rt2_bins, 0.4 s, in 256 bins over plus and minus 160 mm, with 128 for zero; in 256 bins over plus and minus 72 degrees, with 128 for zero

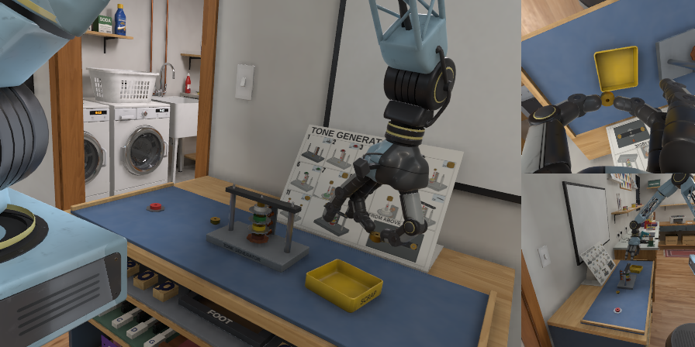R 584 -299 141, 4 8 -100, 44 90 9, 18, tips 0 -22 158, 30 95 176, 0 19 161, -30 94 176. Camera -99 -438 411, 84 48 -26, 52 -85 9

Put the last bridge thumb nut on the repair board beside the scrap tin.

0 122 94 86 127 128 50 250 128 128 128 128 128 128 128 128 128 128 128 128
